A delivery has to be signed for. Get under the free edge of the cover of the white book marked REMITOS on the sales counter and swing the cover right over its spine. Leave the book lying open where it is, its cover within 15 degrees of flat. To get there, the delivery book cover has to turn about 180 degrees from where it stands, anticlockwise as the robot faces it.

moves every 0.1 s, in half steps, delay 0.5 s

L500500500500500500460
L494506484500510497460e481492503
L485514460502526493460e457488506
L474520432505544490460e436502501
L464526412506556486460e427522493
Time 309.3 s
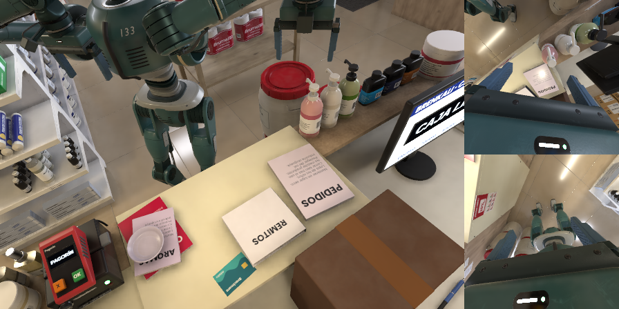C550 R390601410499600500404499527110e319565422 L531601403500600500596500473110e460564385

L457532401509564484467e423534491
L453536400511566485500
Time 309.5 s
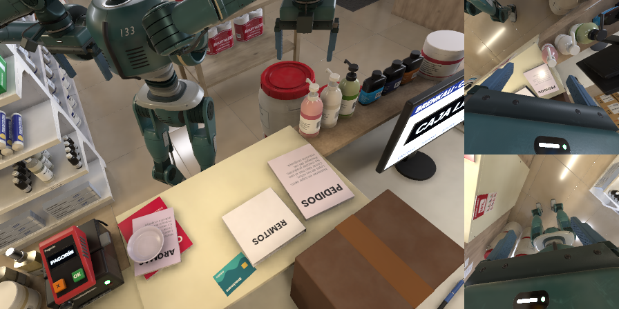C550 R390601410499600500404499527110e319565422 L531601402500600500596500471098e459564386

L452536401514566485500
L452536404515566487500e441550494
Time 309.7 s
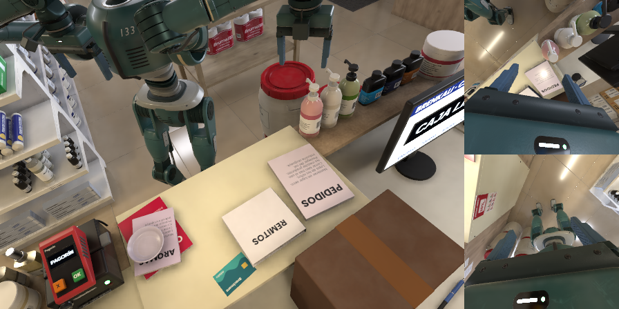C550 R390601410499600500404499527110e319565422 L529603396504600501590497457080e453563386

L450536405518566487500
L447536408519564488500
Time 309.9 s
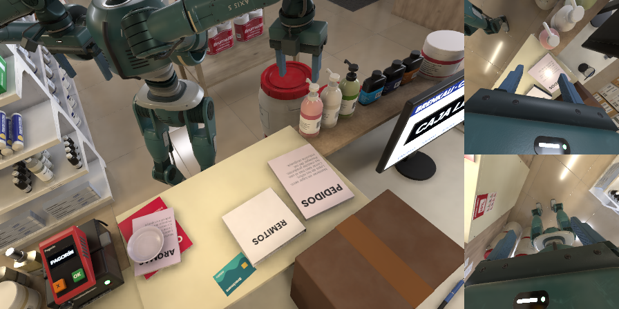C550 R390601410499600500404499527110e319565422 L524607385511599503577494437062e445567385

L444536408522564488500
L441538410522564488500
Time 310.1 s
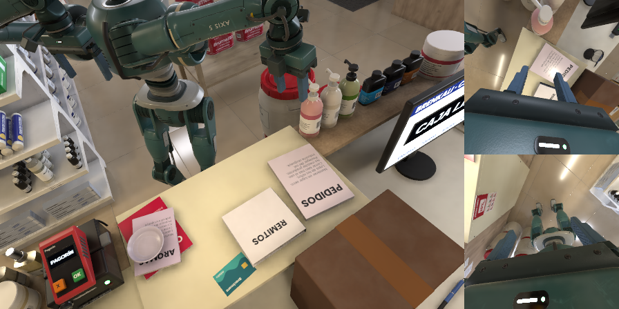C550 R390601410499600500404499527110e319565422 L520610375517598504560493420047e437571384

L440540414525562489500
L438542416526562490500
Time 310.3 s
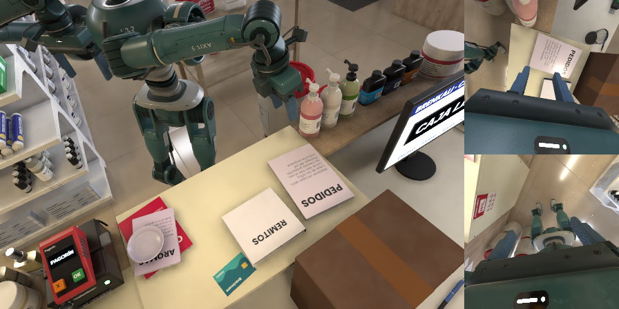C550 R390601410499600500404499527110e319565422 L514614365523597506538497408047e432577384

L437544420529562490500
L435548421532560490500
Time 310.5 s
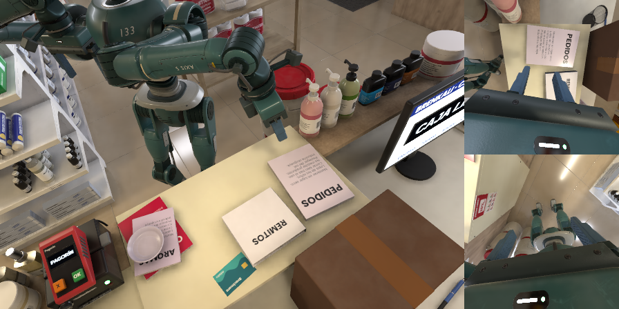C550 R390601410499600500404499527110e319565422 L509617355529595508516503401047e427581384

L433552425532558490500
L436558431533558492500
